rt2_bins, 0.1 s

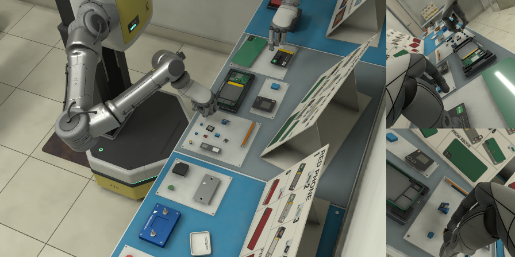R 525 -269 38, 1 0 -100, 100 -1 0, 0, tips 18 41 123, 19 61 124, 7 48 70, -11 45 62. L 642 96 62, 0 -21 -98, 0 98 -21, 28, tips 15 -20 122, 17 -82 124, 7 -47 81, -11 -43 72. Camera 1024 -1226 1292, -31 55 -78, 91 42 -7

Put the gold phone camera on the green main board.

0 128 139 129 128 128 128 254 128 128 128 128 128 128 128 128 128 128 128 128 128 128 128 128 128 128 186 128 128 128 128 128 128 128 128 128 128 128 128
